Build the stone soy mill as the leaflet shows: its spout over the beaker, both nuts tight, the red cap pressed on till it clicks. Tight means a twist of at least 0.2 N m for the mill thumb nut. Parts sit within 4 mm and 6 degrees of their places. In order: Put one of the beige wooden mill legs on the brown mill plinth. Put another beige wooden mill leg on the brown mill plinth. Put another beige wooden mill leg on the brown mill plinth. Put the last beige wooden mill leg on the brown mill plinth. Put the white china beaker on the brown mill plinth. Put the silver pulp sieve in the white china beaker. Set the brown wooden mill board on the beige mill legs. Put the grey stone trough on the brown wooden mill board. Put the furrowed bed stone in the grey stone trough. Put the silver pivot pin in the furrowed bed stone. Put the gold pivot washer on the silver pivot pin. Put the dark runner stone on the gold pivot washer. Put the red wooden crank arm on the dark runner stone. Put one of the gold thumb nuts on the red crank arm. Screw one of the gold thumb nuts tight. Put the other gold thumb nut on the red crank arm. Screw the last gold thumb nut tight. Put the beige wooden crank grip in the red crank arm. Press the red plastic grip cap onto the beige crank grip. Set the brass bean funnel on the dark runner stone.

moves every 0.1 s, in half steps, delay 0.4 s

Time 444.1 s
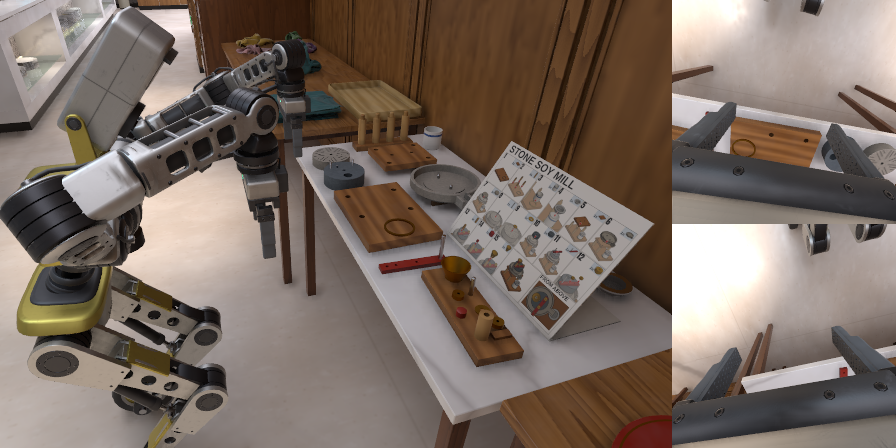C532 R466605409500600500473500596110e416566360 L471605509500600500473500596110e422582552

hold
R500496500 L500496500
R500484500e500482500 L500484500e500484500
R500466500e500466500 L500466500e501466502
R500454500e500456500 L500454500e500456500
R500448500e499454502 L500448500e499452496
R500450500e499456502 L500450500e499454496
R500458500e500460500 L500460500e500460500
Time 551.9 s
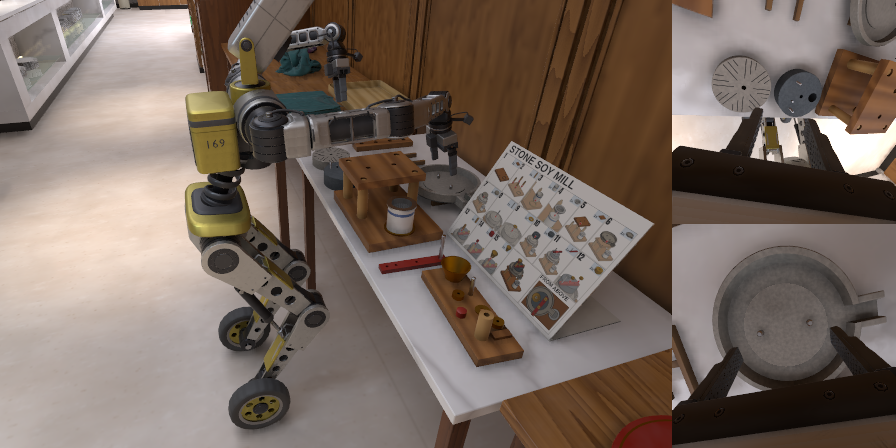C532 R585647570523597509530502404106e533586505 L504612626511594467528465411051e430577663

hold
hold
R501518496
R502538491
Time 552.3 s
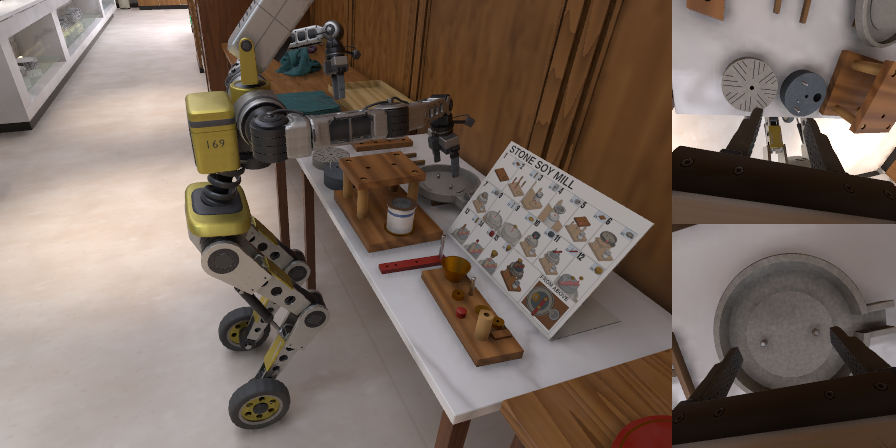C532 R588650573524597508530500405106e532589511 L502611630511594467528466410051e428578663

R500544494
R499540498
R501530502
R500522500
R500512500
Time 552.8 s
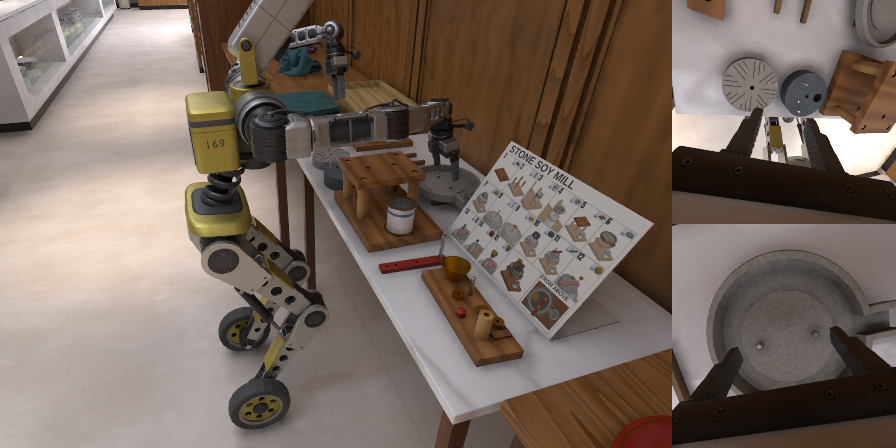C532 R588653572525597508530500405106e532591510 L502611630511594467528466410051e428578663

hold
hold
R500500500500498500460
R500500500500498500460
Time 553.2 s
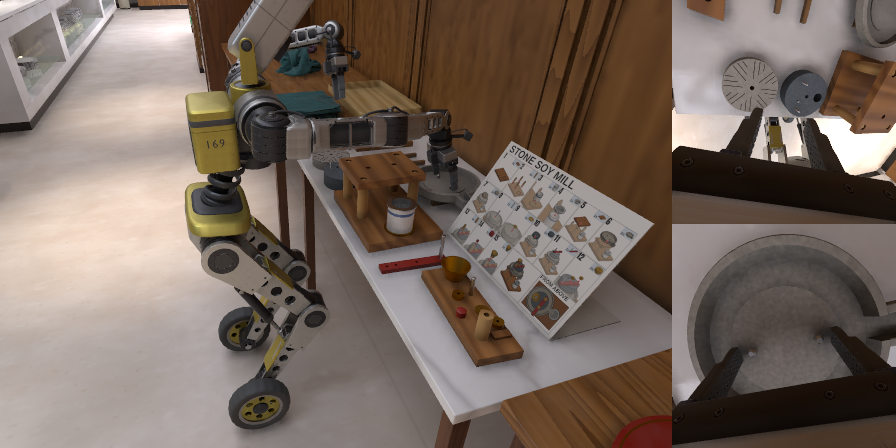C532 R588661571524597508530500405106e531595511 L502611630511594467528466410051e428578663

R500500500500500500460
R500500500500500500490
R500500500500500500490
R500500500500500500490
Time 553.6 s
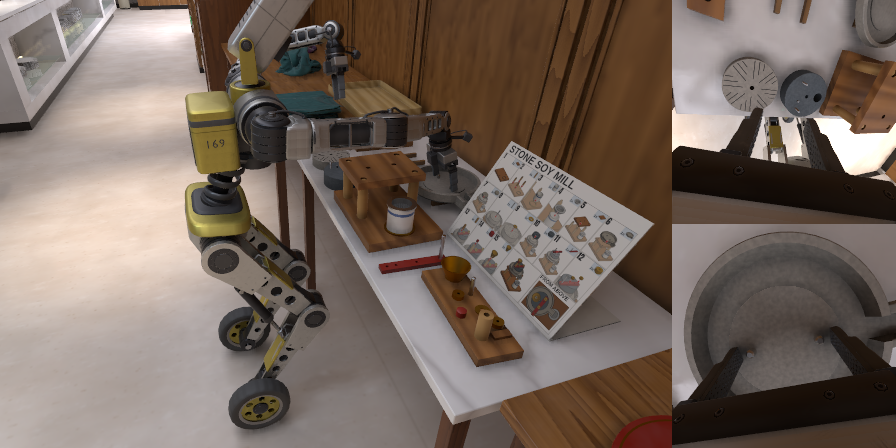C532 R588662571525597508530500405094e531595511 L502611630511594467528466410051e428578663

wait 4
R500478500
R500454500
R498418501
R494390500
R486376495
R485380491
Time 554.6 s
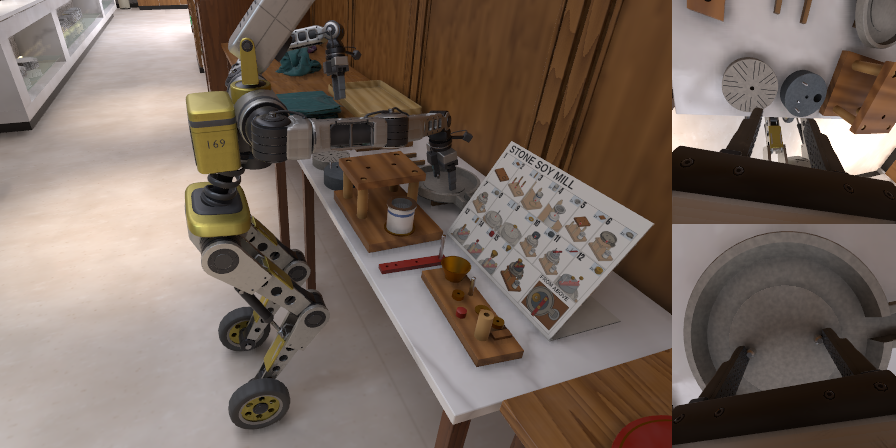C532 R588661571523597507531500405090e531595510 L503612630510594467528466410051e428578663

R481386491
R474396488
R457414478
R436436467
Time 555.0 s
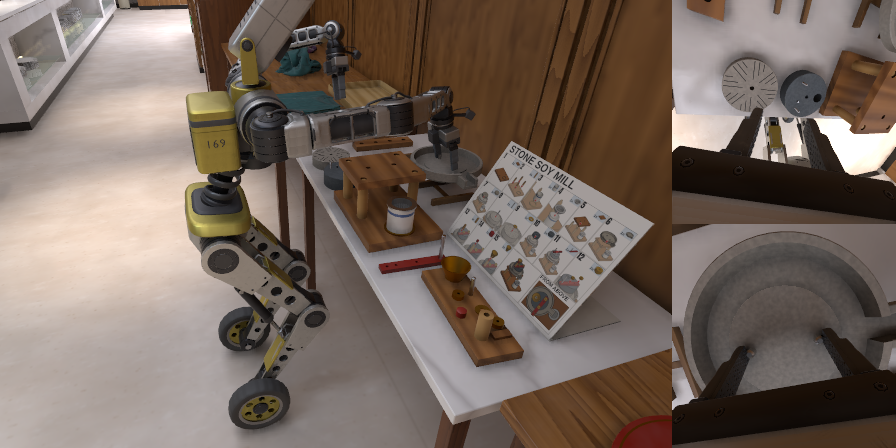C532 R586641570524597508531500405090e533585507 L503611630510594467528466410051e428578663

R419458459e502462427
R415470458e498466430
R414480456e495472435
R414484456e493478442
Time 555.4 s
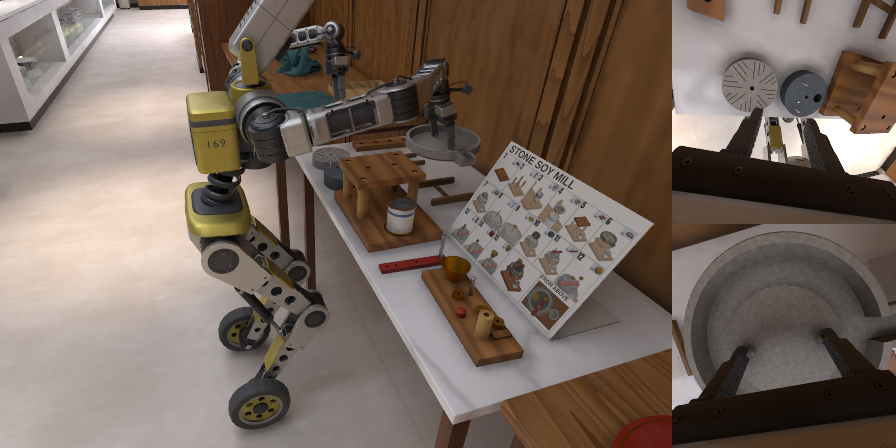C532 R578623567524597508530500405090e533573499 L502611630510594467528466410051e428578663

R414488456e493482448
R412488457e490482453
R412488457e489482457
R417488458e488484464
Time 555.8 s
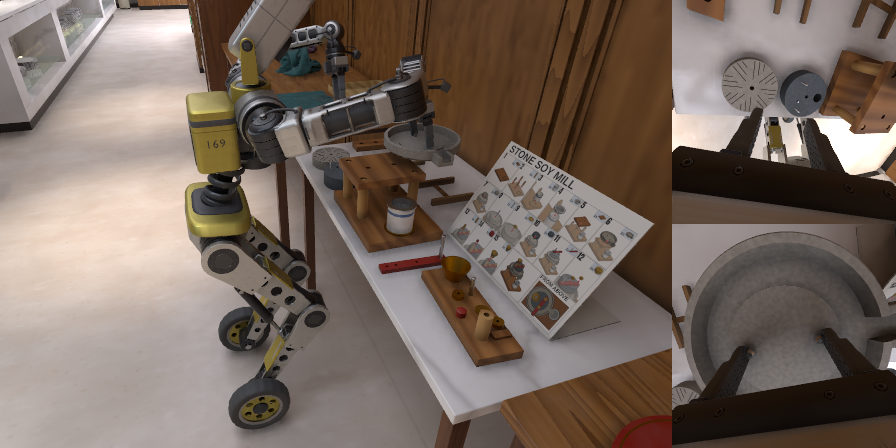C532 R560620557524597508530500405090e533567483 L502611630510594467528466410051e428578663

R429488465e489484472
R445488473e491488482
R470488487e494490491
Re498496499
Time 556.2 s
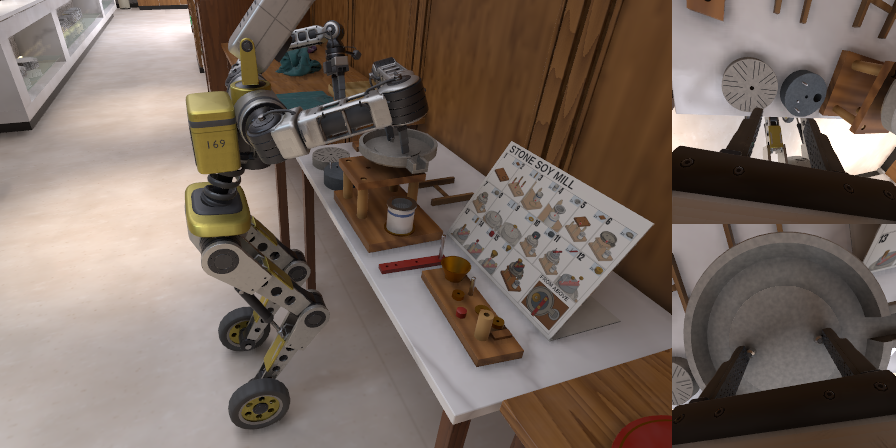C532 R541621548524597508530500405090e532564472 L502611630510594467528466410051e428578663

R501488502
hold
hold
hold
